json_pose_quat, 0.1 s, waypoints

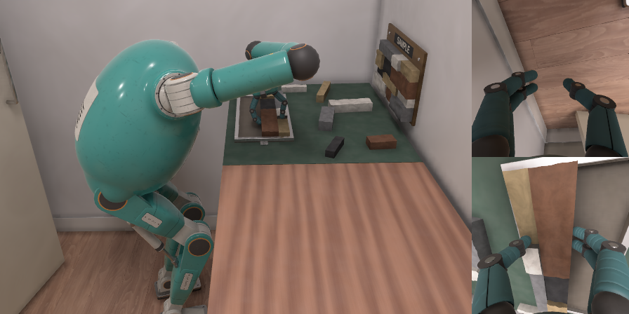R 398 -40 842, 19 -5 -98, -95 25 -20, 63, tips 0 -40 146, 12 41 146, -12 41 147. L -118 397 248, -3 7 -100, -48 -88 -5, 40, tips 0 29 146, 12 -28 147, -12 -28 147. Base. Camera -22 -1413 1484, 18 86 -49, 97 -23 -3
{"right": {"position": [0.398, -0.040, 0.842], "rotation": [0.060, -0.606, 0.789, -0.078], "gripper": 0.063, "thumb": [0.000, -0.040, 0.146], "index": [0.012, 0.041, 0.146], "middle": [-0.012, 0.041, 0.147]}, "left": {"position": [-0.118, 0.397, 0.248], "rotation": [0.030, -0.968, 0.247, 0.023], "gripper": 0.040, "thumb": [0.000, 0.029, 0.146], "index": [0.012, -0.028, 0.147], "middle": [-0.012, -0.028, 0.147]}, "base": [0.000, 0.000, 0.000]}

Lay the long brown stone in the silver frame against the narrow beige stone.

{"right": {"rotation": [0.060, -0.606, 0.790, -0.078], "gripper": 0.048, "index": [0.012, 0.036, 0.146], "middle": [-0.012, 0.036, 0.146]}, "left": {"thumb": [0.000, 0.030, 0.145]}}
